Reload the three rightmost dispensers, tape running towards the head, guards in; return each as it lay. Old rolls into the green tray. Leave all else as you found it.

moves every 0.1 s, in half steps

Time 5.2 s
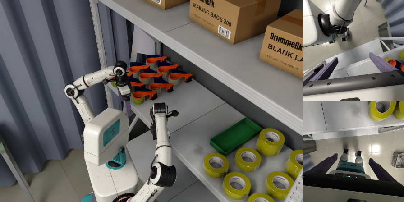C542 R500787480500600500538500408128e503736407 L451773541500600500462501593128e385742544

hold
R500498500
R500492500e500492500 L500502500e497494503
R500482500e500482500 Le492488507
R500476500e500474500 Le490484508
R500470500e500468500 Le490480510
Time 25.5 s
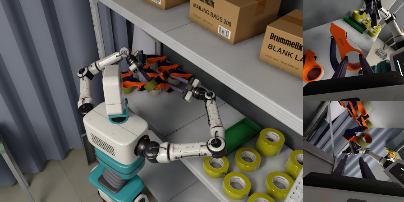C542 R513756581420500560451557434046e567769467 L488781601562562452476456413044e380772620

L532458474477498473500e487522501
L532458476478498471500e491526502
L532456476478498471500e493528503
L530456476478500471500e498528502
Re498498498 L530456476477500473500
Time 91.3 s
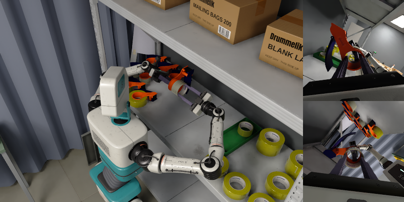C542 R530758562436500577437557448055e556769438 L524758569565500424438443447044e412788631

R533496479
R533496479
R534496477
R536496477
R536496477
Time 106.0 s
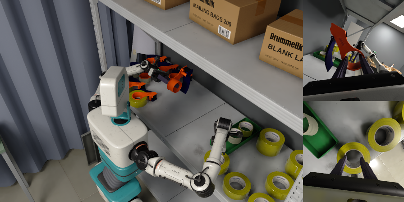C542 R573810481499600501483501402053e543765415 L522758570564500423438442447044e411789631

R482436537515502514500
R475452550522502519500
R472462555526502522500
R471464559525502524500
R468464561525502524500
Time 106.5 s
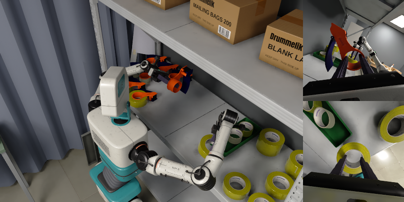C542 R567797494481596521479517404054e545761420 L522758570564500423438442447044e411789631

R470464563528502522500e502492509
R470462561528502522500
R469460559527502524500
R469462559527502524500
R471462559528502522500
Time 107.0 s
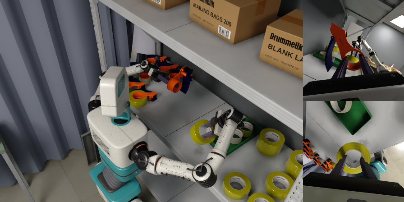C542 R558787511461581544472535411054e546760423 L522758570564500423438442447044e411789631

R471460559528500522500
R471458557527500524500
R473458558527502524500e505502507
R473460558527502524500
R471458557527502524500
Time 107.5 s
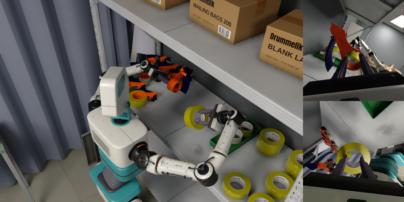C542 R550776527445556562461549422051e548762425 L522758570564500423438442447044e411789631

R472458555527502524500
R474458556527502524500
R474458556527502524500
R474458554527502524500
R474458554526502522500e509506514
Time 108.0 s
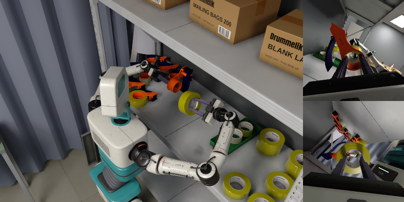C542 R543765543437525574447556436051e551766428 L522758570564500423438442447044e411789631

R472460553526502522500e510504519
R468468552522502519500
R465482550515500514500
R467490540510500510500
R476494527507500506500
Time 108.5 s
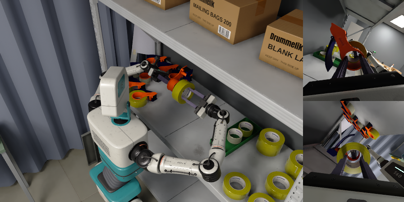C542 R534758557436502577438557446050e554767434 L522758571564500423438442447044e411789631

R485496513503500503500
R493498505
hold
R500498500502500500500
hold
hold
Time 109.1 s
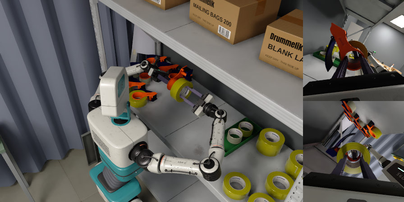C542 R533758558436500577437557447051e555768435 L522758570564500423438442447044e411789631

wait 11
R498498502
R495498503
R492496508
R489496512
R487498514
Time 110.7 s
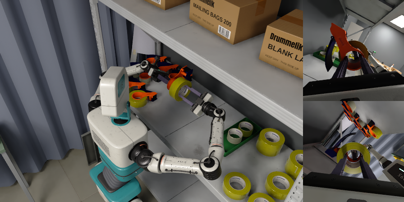C542 R531758561436500577437557447050e555767436 L522758570564500423438442447044e411789631

R484498515
R484496515 L498500498
R487496514
R485498513e501490513 L500502492500502500500
R482498515500498500500
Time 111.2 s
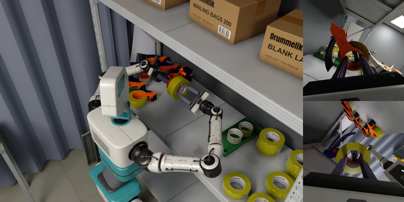C542 R528758564436501577437557447051e555766439 L522758571565500424438442447044e410789631

R482498515 L503502486
R483498513 L503502484
R484498509
hold
hold
R488498508502498500500
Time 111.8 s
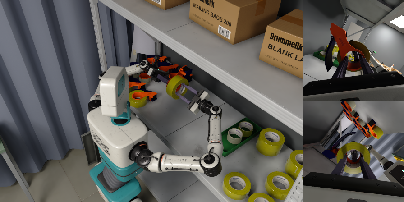C542 R527758565436501577437557447050e555765440 L522758571565500424438442447044e410789631

hold
hold
hold
hold
R491498504502500500494
R495498503 L505502489
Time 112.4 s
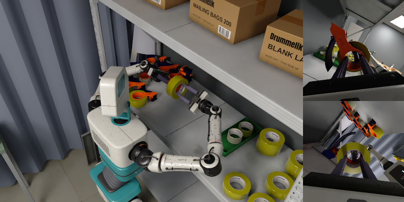C542 R527758565436501577437557447050e556766440 L522758571564500424437442447044e410789631

R498498500502500500494 L504500491
R505502497 L503496497
R509502496 L500496500
R510502494 L497496503
R511500488
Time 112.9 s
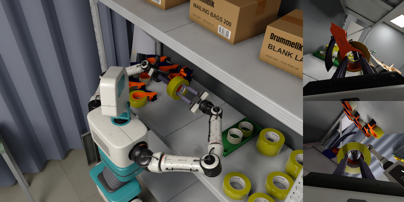C542 R528758564436500577437558447044e556766439 L522759570564501423438442447044e411788631

R514500483 L498496502
R516500483
R514500485
R506500491
hold
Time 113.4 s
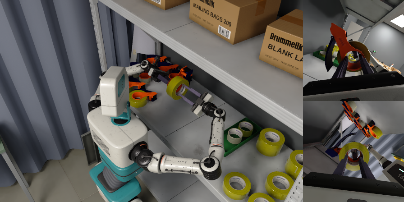C542 R531758560436500577437558448044e555767437 L522758571564501423438442447044e411788631

R498500500
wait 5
R500500500500500502540
R500500500500500502540
R498500500500500500540
R498500500500500498537
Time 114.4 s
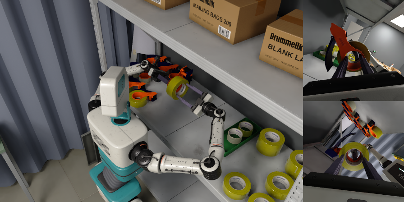C542 R531758560436500577437557447085e555768437 L522758571564501423438442447044e411788631

hold
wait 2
R498498502
R494498507
R490500510 L500498498
R487502512
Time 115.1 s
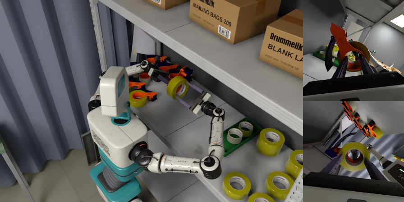C542 R530758562436500577437558447090e555767438 L522758570564501423438442447044e411788631

R485500511 L499498496
R485500511500498500500 L497498493
R481500514
R478502516498498500500 L503500488
R478502518 L503502484
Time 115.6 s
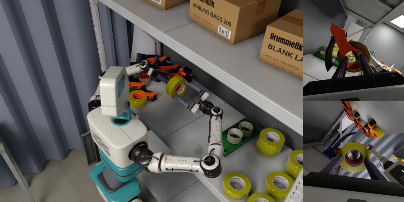C542 R528758564436500577437557448090e556767439 L521758571564500424438442447044e410789631

R475502519e502486519 L506500481500504500500
R473502521 L506500481
R473502521
R471502520 L505502479
R471502520498496498500
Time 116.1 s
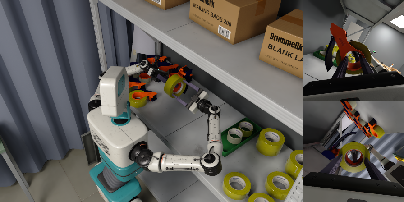C542 R526758567436500577437557448090e556766441 L521758571564500423437442448044e410789631

R473502521
R475502519 L507502479
R474502517
hold
hold
L510502473
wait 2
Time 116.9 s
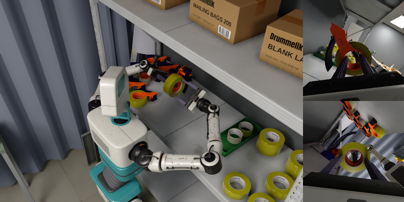C542 R525758568436500576437557447090e556766442 L521758572564500423438442448044e409789631

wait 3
R481502510 L509502475
R487502503 L509500477
R499502494500498500500 L508500481
R511508486500500500500 L507498487502502498500
R523528491 L505498495500500498500
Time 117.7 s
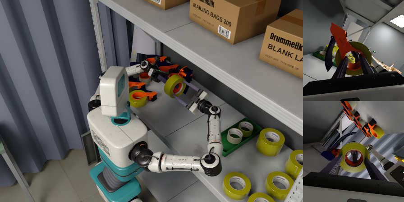C542 R527759566436500577437557448090e556767441 L522758570564500423437443447044e411789631

R529550498 L502496502
R530574511e509524514
R530590521e511528523 L500498502500500500500
R527592524e512536527
R521588525e512536531
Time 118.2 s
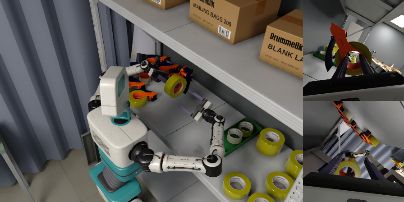C542 R535781570435500576437557447090e559775445 L522759570564501423438442447044e411789631

R508564528e508524528
R494538529 L498496500
R481512522
R475496513
R472486496
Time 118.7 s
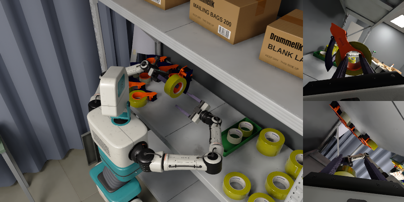C542 R531787576435500576437557447090e560778451 L522758570564501423438442447044e411789631

R473482484
R476480480
R479480483
R485482486
R488482489500500500500
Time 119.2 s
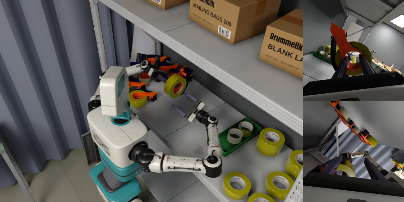C542 R526783571436500577437557447089e559777446 L522758570564501423438442447044e411789631

R492484492
R495488495
R497494497
hold
hold
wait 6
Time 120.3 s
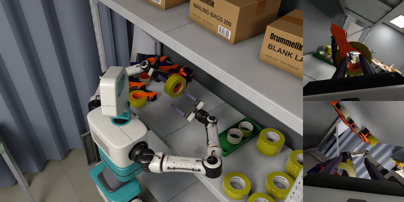C542 R525781571436500577437557447089e559776444 L522758570564500423437442448044e411789631

R504500493502500498460 L499502504502500500500
R514500485502500498460e496494489 L498506510503500503500
R524492475502500500460 L494518525512498511500
R529480470 L486530544521496517500
R523458470502500498475 L481534561526494522500
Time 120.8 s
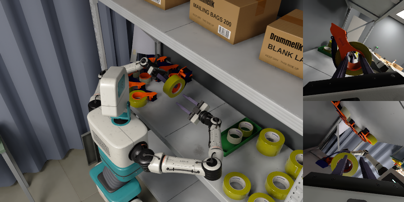C542 R530778565436500577437557447050e558774441 L520763577563514424442443442044e409786631

R509436479 L477536558528498522500
R501422484500500500500 L477538558528498522500
R499422487 L477538558527498524500
R498440491e493474494 L477538558527498524500e503462497
R497460493e495480497 L479538559528500522500
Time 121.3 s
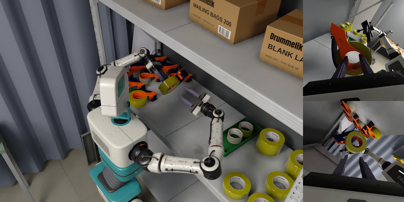C542 R530760562436500577437557447046e555768437 L514775593557548433457448426044e408776630

R498480498 L477538560528500522500
L476538562528498522500
L476536562528498522500
L475536560527500524500
R500500498 L475536560527500524500
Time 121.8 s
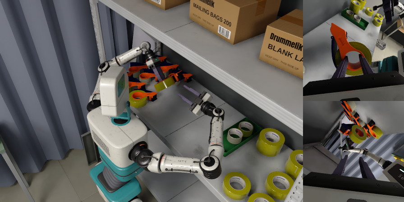C542 R530758562436500577437557447046e555767437 L507786611542576450468461414044e412769629

L476536562530500523500
L474534564530500523500
L474532564528500522500
L474534564528500522500
L474534564528500522500
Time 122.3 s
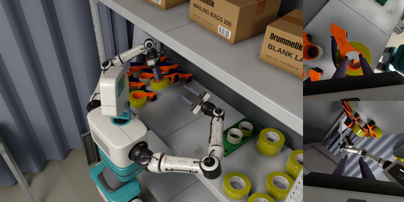C542 R530758561436500577437557447046e555767437 L499796629522594474476479405044e418764627

L474532562527500524500e519480490
L474532564529498525500
L475532560528500522500
L476534554524500520500
L484544537516500512500
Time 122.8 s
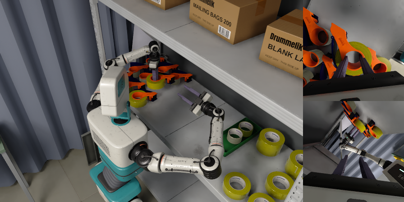C542 R530758561436500577437557447046e555767437 L492806645502600498479498402044e423761625

L492554519509500506500
L497560505
L500556500
L500544498
L500530500
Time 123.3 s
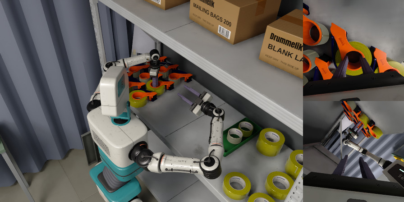C542 R530758561436500577437557447046e555767437 L492821646500600500479500402044e420768628

L500518498
L500508498
hold
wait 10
L500502500498500500490
L500502500498500500490
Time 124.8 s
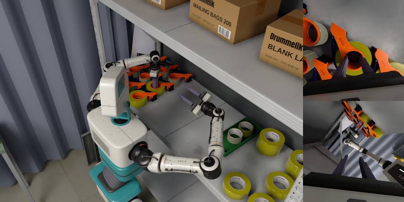C542 R530758561436500577437557447046e555767437 L492823646500600500479500402044e420769628

L500502498498500500490
hold
L500500502500500500486
hold
L500500500
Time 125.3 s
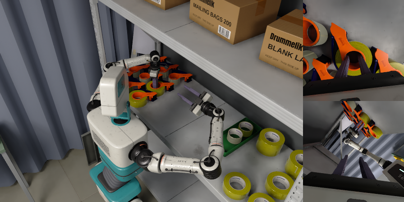C542 R530758561436500577437557447046e555767437 L492823646500600500479500402034e420769628

hold
hold
hold
L500498500
L500486500
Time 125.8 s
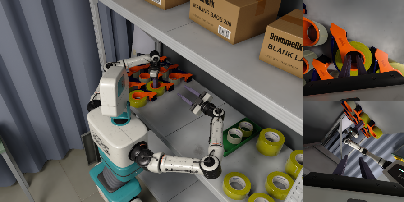C542 R530758561436500577437557447046e555767437 L492823646500600500479500402020e420769628

L500468500
L500446500
L500432500
L500440500
L500460500
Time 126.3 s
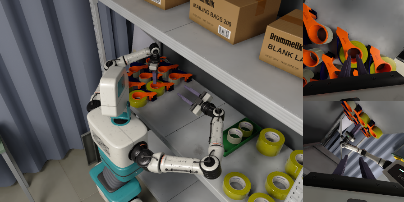C542 R530758561436500577437557447046e555767437 L492809646500600500479500402020e423763626

L500480500
hold
hold
hold
B500500497
B500500487
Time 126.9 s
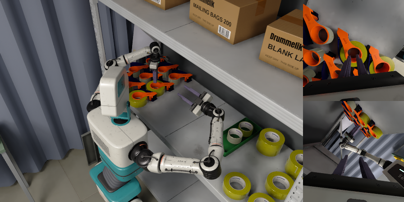C542 R530758561436500577437557448046e555767437 L493807646500600500478500402020e424762625

B500500474
L502500498 B500500460
B500500448
R503500497 L502500498 B500500439
L502500498 B500500433
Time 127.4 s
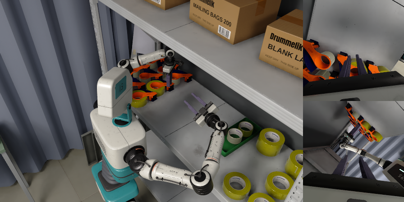C542 R540758542452500588428557460046e543767418 L519807633500600500460499408020e445762626

B500500429
L500500498 B500500427
B500500429
B500500434
L500500500500500498500 B500500442
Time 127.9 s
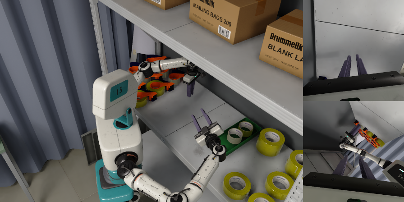C542 R548758512477500597420557481046e518767392 L552807605499600500437500422020e478762618

L500500502 B500500451
B500500463
R499500504 B500500476
L499500504 B500500490
R499500504 L497500503
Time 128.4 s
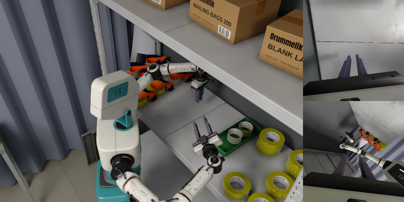C542 R549758501486500599419557489046e504767383 L562807593500600500430500429020e492762612

hold
hold
hold
R498500518 L493500515500498500500
R493500540 L484500535500494500500
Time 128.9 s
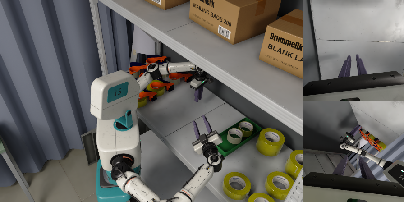C542 R548758504486500599419557489046e505767384 L560807596500600500431500428020e491762614

R489500567 L475500560500488500500
R488498583 L467500579500484500500
R491500572e529486535 L462500590500482500500
R493500550e519490525 L459502593500482500500
R495498523e510496512 L460500592500482500500
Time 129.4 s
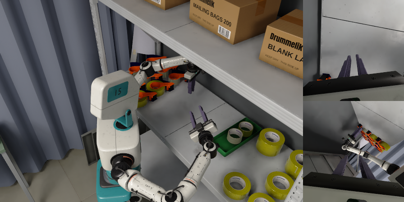C542 R546758521486500599419557488046e513764392 L550807619501600500443500418020e480765623

R499500506e502498502 L460498590500482502500
L460500592502482502500
L460500592502482500500
L462500592500482500500
L462500592500482500500
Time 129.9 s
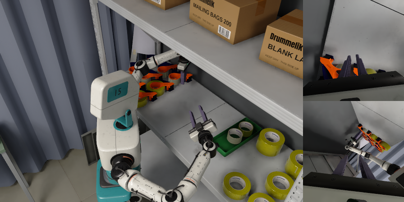C542 R546758522486500599419557489046e513764393 L539807644500600499458499409020e471767629

L460500592502482500500
L460500592502482500500
L462500590502482500500
L463500584502484500500
L471500565502488500500
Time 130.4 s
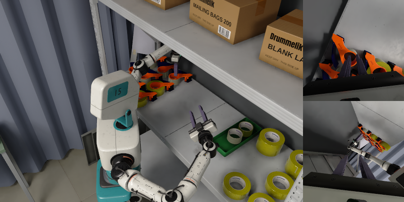C542 R546758522486500599419557489046e513764393 L528807668500600499473499404020e469766630

L482500543502492500500
L493498521
hold
L502500500
hold
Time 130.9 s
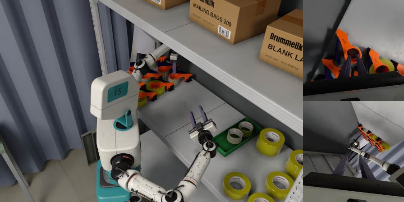C542 R546758521486500599419557489046e513764393 L527807672500600500476500403020e471766629

hold
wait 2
L500510502
L499524504
L497540505
L497550505
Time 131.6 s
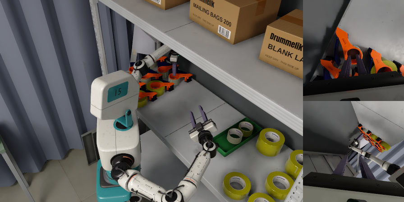C542 R546758521486500599419557489046e513764393 L526812672500600500476500403020e469768630

L497550503
L500546500
L500534500
L500522500
hold
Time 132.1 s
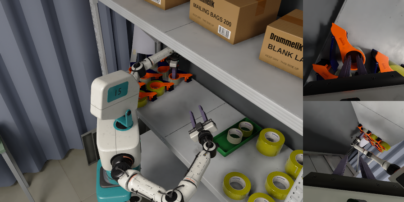C542 R546758521486500599419557489046e513764393 L526823673500600500476500403020e465773633

hold
hold
L500500500
L500500500500498500538
L500502500
hold
